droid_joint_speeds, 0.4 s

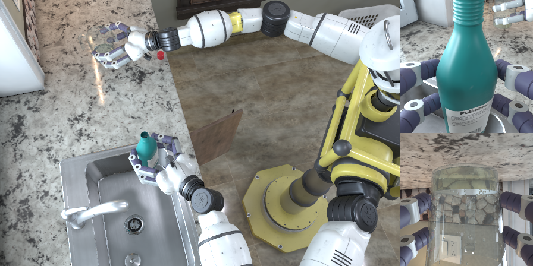R joints 87 5 -90 49 36 -34 -32, 1198 7 896, 89 23 -39, -26 97 -2, 97, tips 30 -62 234, 29 60 234, -29 64 234, -29 -65 234. L joints 116 80 -117 131 -142 32 -30, 760 400 962, 86 -35 -37, -38 -93 -1, 69, tips 30 49 234, 29 -46 233, -29 -49 234, -29 51 235. Torso joints 596. Camera 443 820 2199, 12 -42 -90, -91 -41 7

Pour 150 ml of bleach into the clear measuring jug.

[0.14, 0.13, -0.13, 0.31, 0.28, 0.11, -0.34, 0.59, 0.000, 0.000, 0.000, 0.000, 0.000, 0.000, 0.000, 0.000, 0.000, 0.000, 0.000, 0.000, 0.03, 0.00, -0.03, 0.00, 0.00, 0.00, 0.00, 0.73, 0.000, 0.000, 0.000, 0.000, 0.000, 0.000, 0.000, 0.000, 0.000, 0.000, 0.000, 0.000, -0.001]
